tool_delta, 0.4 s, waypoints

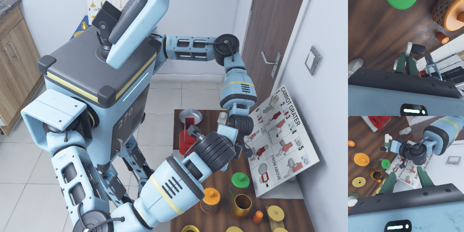R 167 600 487, 36 67 65, 27 -74 61, 57. L 175 849 630, -26 96 9, -80 -16 -57, 7. Base. Camera 1798, 0 70 71, 100 0 0

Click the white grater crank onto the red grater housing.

R507523507499500499500 L518501431476510476493 B500500500
